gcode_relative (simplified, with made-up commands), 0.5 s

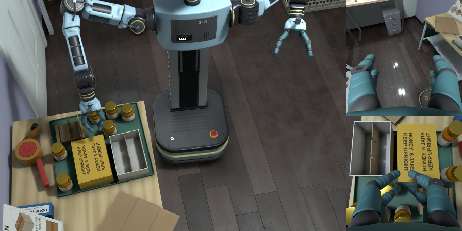R 434 -455 911, 50 6 -87, 15 -99 1, 15, tips 19 -15 131, 19 15 131, -19 16 132, -19 -15 131. L 329 367 1146, 80 -18 -57, -25 -97 -4, 112, tips 19 66 131, 19 -66 131, -19 -66 131, -19 66 131. Base. Camera 1488 -185 2547, -55 3 -84, 10 99 -3

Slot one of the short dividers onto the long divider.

T1 G91 G1 X-46.6 Y-63.2 Z-3.9 A0.2 B2.3 C-0.2 S15.2
T2 G91 G1 X-0.2 Y-0.3 Z0.1
